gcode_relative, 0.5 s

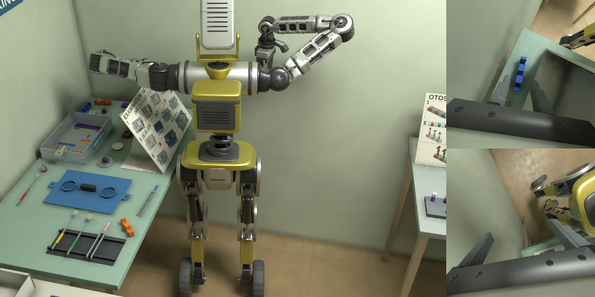R 249 -180 1134, 0 0 -100, -94 34 0, 110. L 411 270 891, 1 -50 -87, -100 -3 0, 38. Base. Camera -1548 -123 2105, 79 6 -61, 6 -100 -1

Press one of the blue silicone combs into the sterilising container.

T2 G91 G1 X0.1 Y-6.4 Z-12.4 A-0.1 B-0.1 C0.0 S38.2
